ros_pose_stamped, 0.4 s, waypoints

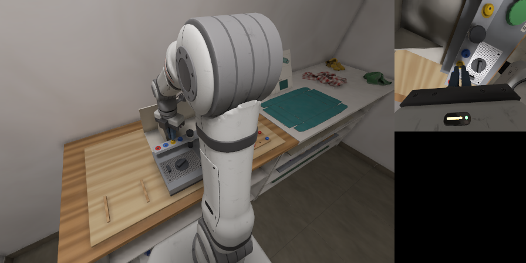R 468 -26 179, 2 -1 -100, -86 -50 -1, 5. Base. Camera -4 110 660, 64 -35 -69, -48 -88 0
pose: {position: {x: 0.4681, y: -0.0259, z: 0.1794}, orientation: {x: -0.867, y: 0.499, z: -0.009, w: 0.000}}
gripper: {position: 0.0052}
base: {forward: 0.0000, left: 0.0000, turn_left: 0.000}

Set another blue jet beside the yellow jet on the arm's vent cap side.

pose: {position: {x: 0.4682, y: -0.0259, z: 0.1832}, orientation: {x: -0.867, y: 0.499, z: -0.009, w: 0.000}}
gripper: {position: 0.0076}
